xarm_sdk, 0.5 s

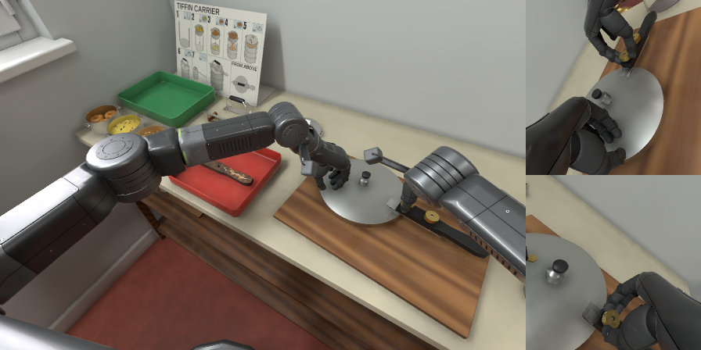R 520 -411 869, 1 0 -100, 91 -41 1, 17, tips 13 31 124, 24 60 125, 6 65 125, -10 43 56, -22 42 51. L 554 -240 852, 0 0 -100, -37 93 0, 14, tips 15 -32 124, 21 -61 125, 4 -61 125, -12 -62 122, -28 -64 109. Base. Camera 118 -206 1368, 64 20 -75, 23 -97 -7
right.set_servo_cartesian([520.4, -411.1, 868.8, 179.6, -0.1, 65.5])
right.set_gripper_position(152)
right.move_thumb(12.7, 30.6, 124.0)
right.move_index(24.3, 60.4, 125.4)
right.move_middle(6.2, 65.1, 125.2)
right.move_ring(-9.9, 43.3, 55.9)
right.move_little(-21.8, 42.1, 51.0)
left.set_servo_cartesian([554.1, -240.1, 852.1, 180.0, 0.1, -158.4])
left.set_gripper_position(125)
left.move_thumb(15.2, -32.2, 124.4)
left.move_index(21.2, -61.3, 125.3)
left.move_middle(4.1, -61.5, 125.2)
left.move_ring(-12.4, -62.0, 121.7)
left.move_little(-27.7, -64.1, 109.3)
base.move(0.0, 0.0, 0.0)

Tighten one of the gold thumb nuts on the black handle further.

right.set_servo_cartesian([519.8, -411.5, 869.0, 179.8, -0.1, 58.1])
right.set_gripper_position(17)
right.move_thumb(18.1, 48.7, 118.5)
right.move_index(22.1, 50.7, 122.1)
right.move_middle(5.4, 54.7, 121.2)
right.move_ring(-10.0, 43.5, 55.6)
right.move_little(-21.2, 41.8, 51.1)
left.set_servo_cartesian([553.9, -239.4, 849.5, 179.6, 0.1, -158.4])
left.set_gripper_position(132)
left.move_thumb(15.3, -32.1, 124.4)
left.move_index(21.3, -62.6, 125.7)
left.move_middle(4.1, -61.0, 125.3)
left.move_ring(-12.5, -62.4, 121.7)
left.move_little(-27.7, -64.3, 109.2)
base.move(0.0, -0.1, 0.0)
